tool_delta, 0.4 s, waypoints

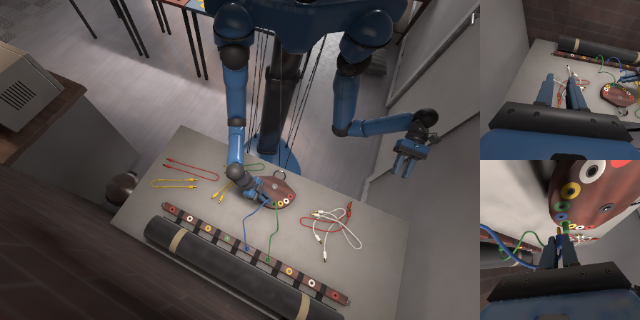R 109 989 268, 63 70 -34, 47 1 88, 14. L 596 774 310, -39 42 -82, -90 0 43, 27. Base. Camera 1080, -1 90 43, 100 1 0

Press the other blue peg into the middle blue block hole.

R512509509497501499486 L500500500 B500500500
